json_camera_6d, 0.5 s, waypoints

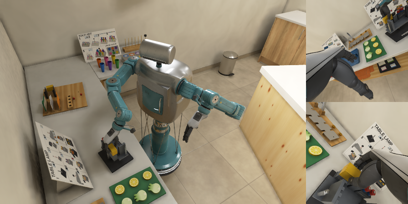R -238 264 1145, -4 75 66, -79 38 -48, 25, tips 15 25 124, 24 65 125, 7 66 125. L 206 167 1075, -3 75 66, 65 -49 59, 96, tips 15 12 123, 21 -106 124, 4 -106 125. Base. Camera 1129, 3 -75 -66
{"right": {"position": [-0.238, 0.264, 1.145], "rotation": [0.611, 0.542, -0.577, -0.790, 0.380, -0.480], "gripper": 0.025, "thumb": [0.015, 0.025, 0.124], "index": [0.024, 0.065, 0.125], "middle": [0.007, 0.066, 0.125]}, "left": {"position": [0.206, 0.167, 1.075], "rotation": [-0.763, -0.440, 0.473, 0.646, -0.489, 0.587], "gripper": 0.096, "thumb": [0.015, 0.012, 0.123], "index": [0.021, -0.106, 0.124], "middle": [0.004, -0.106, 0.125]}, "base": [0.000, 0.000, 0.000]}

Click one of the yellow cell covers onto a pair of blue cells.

{"right": {"position": [-0.241, 0.267, 1.147], "rotation": [0.632, 0.518, -0.576, -0.774, 0.397, -0.493], "gripper": 0.010, "thumb": [0.018, 0.050, 0.117], "index": [0.022, 0.052, 0.122], "middle": [0.006, 0.055, 0.121]}, "left": {"position": [0.206, 0.167, 1.076], "rotation": [-0.763, -0.440, 0.474, 0.646, -0.489, 0.586], "gripper": 0.096, "thumb": [0.015, 0.012, 0.123], "index": [0.021, -0.106, 0.124], "middle": [0.004, -0.106, 0.125]}, "base": [0.000, 0.000, 0.000]}
